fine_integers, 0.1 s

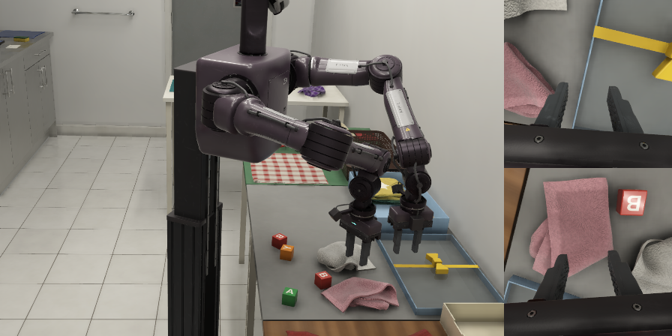R 407 -59 916, 0 1 -100, -82 57 1, 44. L 522 47 918, 0 0 -100, 84 54 0, 44. Base. Camera 640 -1460 1705, -34 87 -37, 92 38 4
40665,-5937,91620,-14551,27814,133,4432,52165,4677,91753,-15005,-27601,8,4432,0,0,0

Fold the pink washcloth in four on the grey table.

40662,-5919,91623,-14556,27824,97,4432,52155,4698,91751,-15010,-27613,29,4432,-369,-1462,-792
